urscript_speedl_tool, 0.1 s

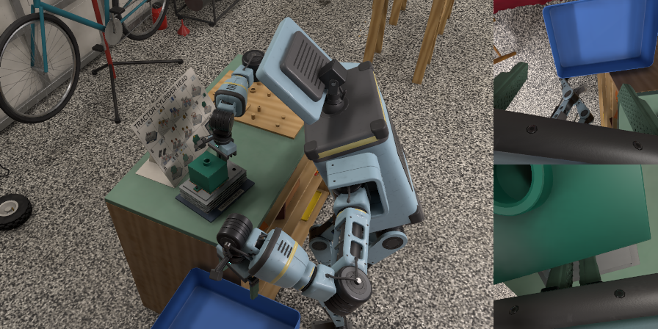R -141 1298 1309, -8 99 -9, -68 1 73, 9. L -62 1141 713, 0 100 0, -66 0 75, 110. Base. Camera 1399, -3 70 71, 100 4 0

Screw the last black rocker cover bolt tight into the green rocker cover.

speedl(in_tool([0.000, -0.006, 0.000, -0.01, 0.01, 1.55]), a=5) # right
rq_move(254) # right
speedl(in_tool([0.000, 0.000, 0.000, 0.00, 0.00, 0.00]), a=5) # left
rq_move(0) # left
set_base([0.000, 0.000, 0.00])
